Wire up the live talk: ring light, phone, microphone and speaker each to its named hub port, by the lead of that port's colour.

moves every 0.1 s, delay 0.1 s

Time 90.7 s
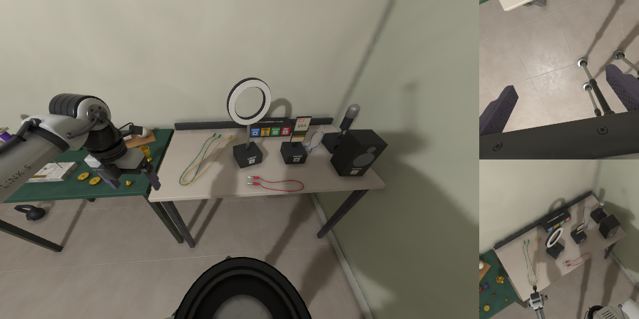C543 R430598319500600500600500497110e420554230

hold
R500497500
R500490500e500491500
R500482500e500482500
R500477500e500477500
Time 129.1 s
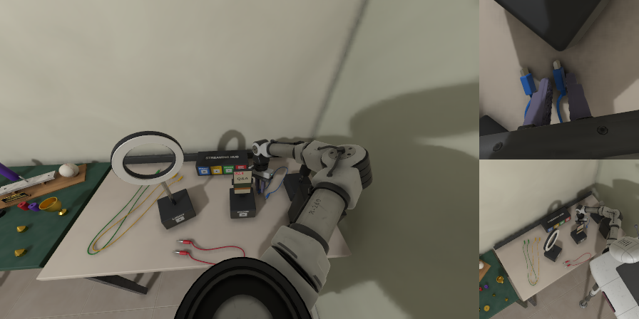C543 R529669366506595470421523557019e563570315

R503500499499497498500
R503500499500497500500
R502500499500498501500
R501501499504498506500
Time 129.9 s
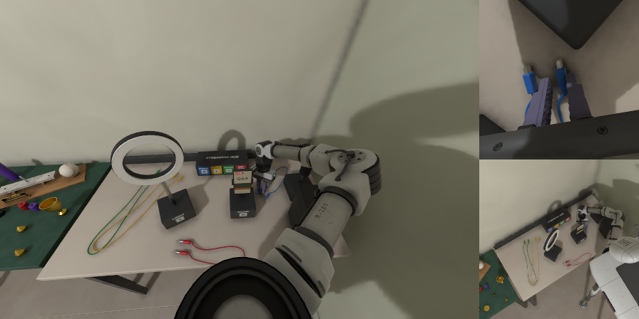C543 R530669366496597477417510555015e571570308

R499502500
R500502500501500501497
R501504500
R501506500
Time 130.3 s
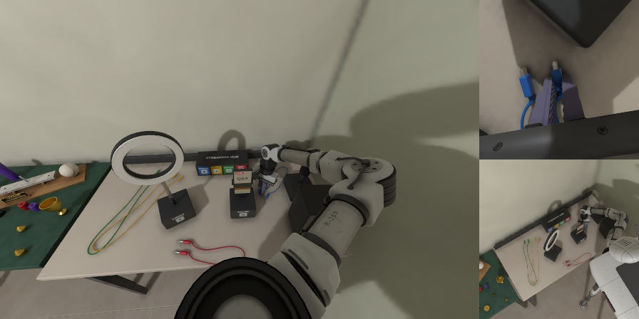C543 R530670365488598483416500555010e575572304

R501508500
R501509500
R501509500499500499496
R501509500499500499497
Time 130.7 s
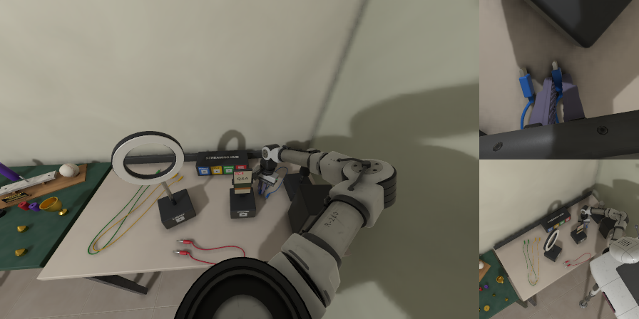C543 R530671366488598483416499555009e575573305

hold
hold
hold
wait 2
R501504500500500500515
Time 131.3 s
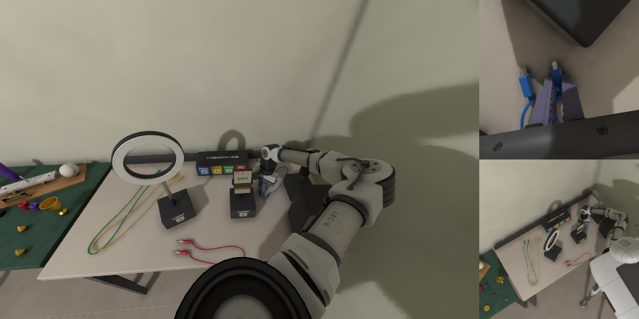C543 R530670366488598483416500555009e575573305

R501500500
R500494500
R500496499
hold
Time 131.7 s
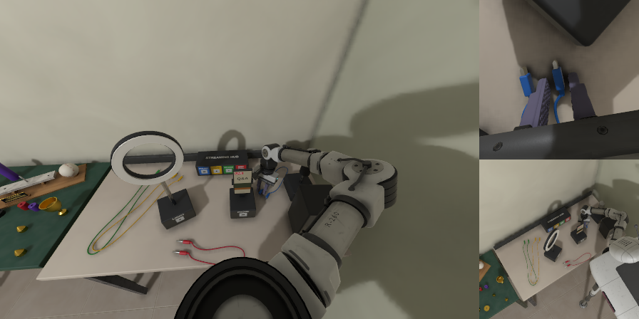C543 R530670366488598483416500555024e575572304

hold
R500494500
R500488500
R500486500
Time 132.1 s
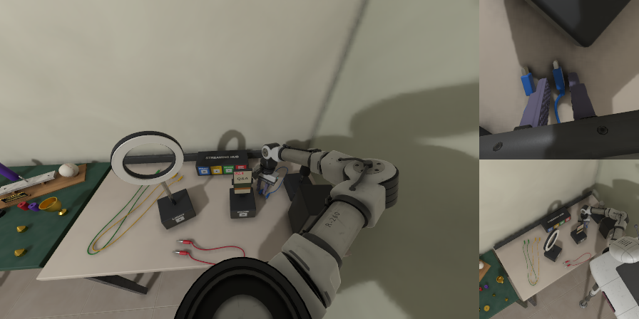C543 R530668365488598483416500555024e575571303

R500487500e499488499
R501489502500501499500e499490499
R502492504e499495500
R502496503
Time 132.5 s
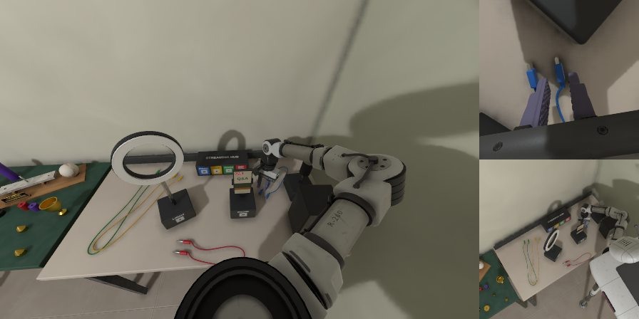C543 R530663366489598483417500555024e575568303

hold
hold
R500500500
R500500500500500500497
hold
R500500500500500500496
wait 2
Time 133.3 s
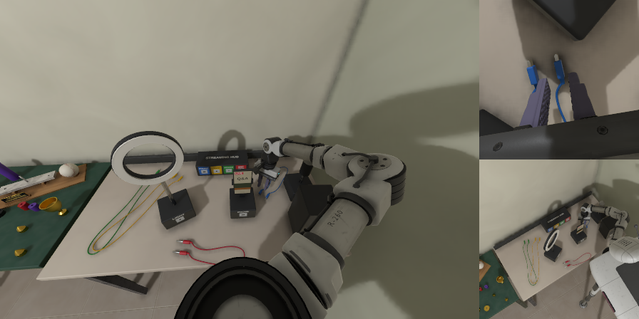C543 R531662367489598483417500555024e575568303

R500500500500500500497
hold
R500500500500500500497
hold
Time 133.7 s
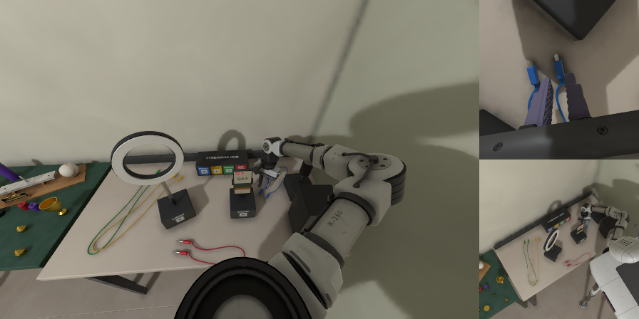C543 R531662367489598483417500555014e575568303

R500500500500500500497
R500500500500500500504
hold
hold
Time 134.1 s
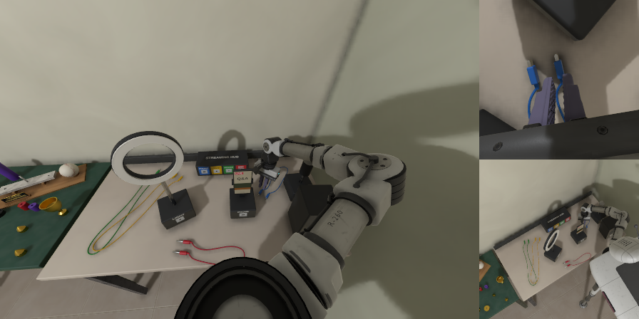C543 R531662367489598483417500555011e575568303

hold
R499501501500500501500
R495503502504500506500
R491504504507500511500
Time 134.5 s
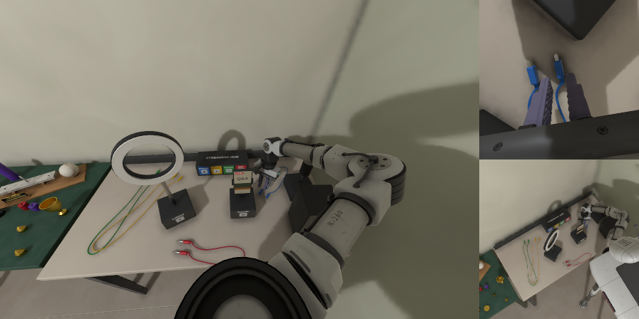C543 R531662367488598483417500555018e575568303

R489505505509500513500
R489505505509500513500e513518484
R493506503505500509500e507512491
R497508500502500503500
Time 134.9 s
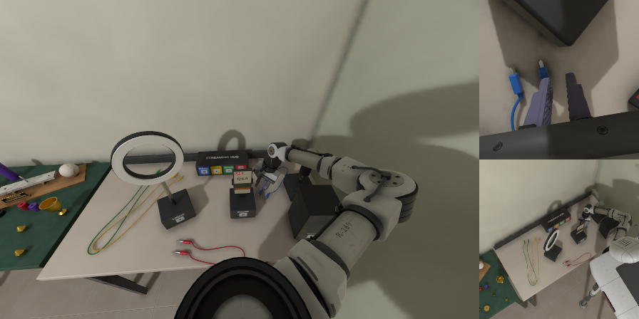C543 R526665369470595495419477554018e581576296

R499506500
R500502500
hold
hold
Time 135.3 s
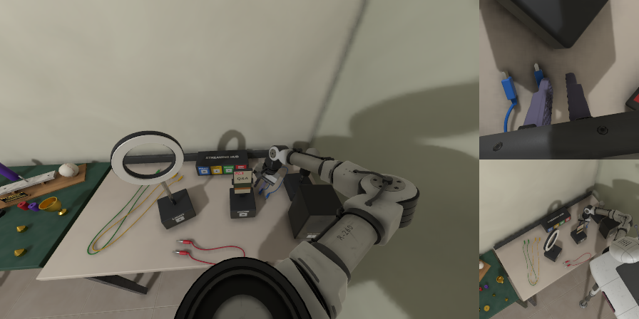C543 R526666369469595496419476554018e581576296

hold
R501501500
R502502499
R503502498
R504502497499499500500
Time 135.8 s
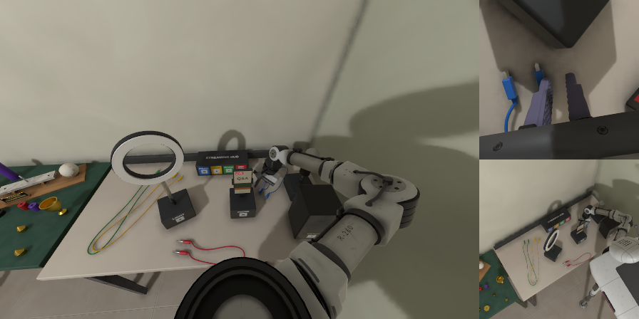C543 R526666369469595496419476554018e582576295

R505502497498499499500
R506503496497500496500
R506504496496501493500
R505504497494500490500
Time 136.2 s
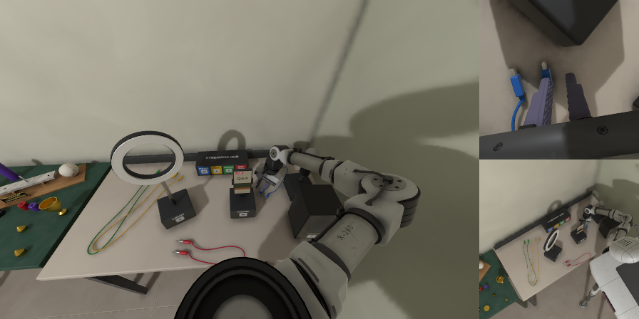C543 R528667367472596493418480554018e581575296

R504506497491500487500
R504509497490500486500e479491526
R503510497490500485500e476491527
R503510498490500485500
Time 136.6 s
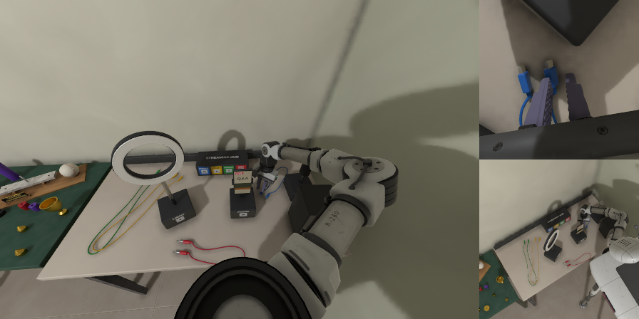C543 R529668367490598482416502555018e575571304

R502510499493500491500
R500509499497500497500
hold
hold
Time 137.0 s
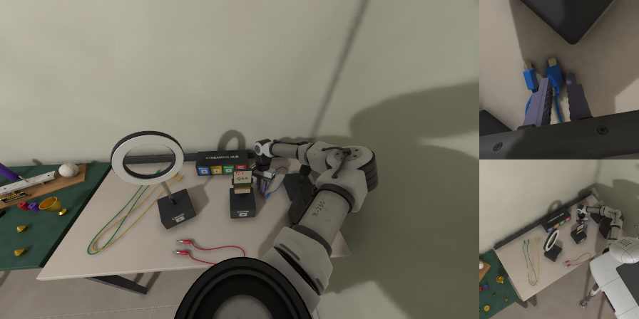C543 R530668367502596474417516554019e568569311

hold
R498507499496500495500
R499507499493500490500
R499506499491500488500
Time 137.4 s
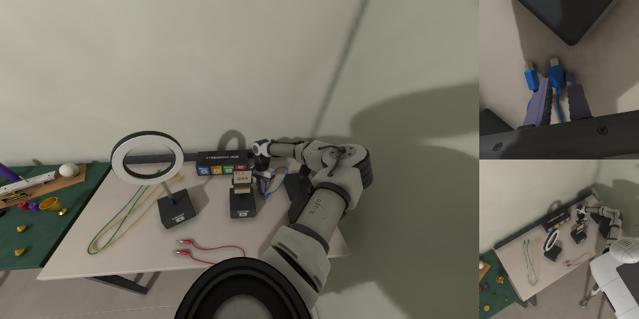C543 R531669366510594469419526553019e564570315

R500505499491500487500
R501503499491500487500
R502500499492500488500
R502501499495500492500
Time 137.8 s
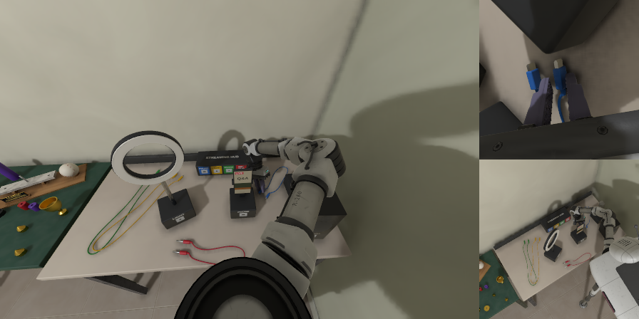C543 R531670366525587458425545549018e556572321

hold
hold
hold
hold
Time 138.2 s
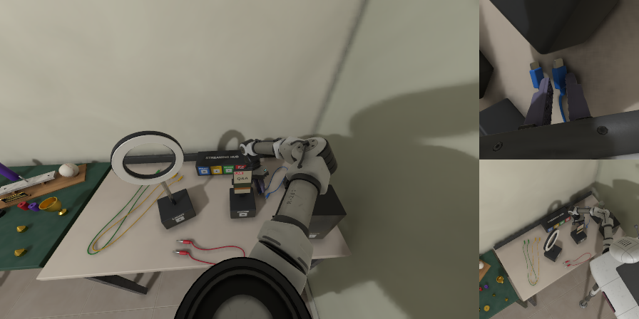C543 R531670366529585456427550547018e552573324

hold
hold
hold
hold
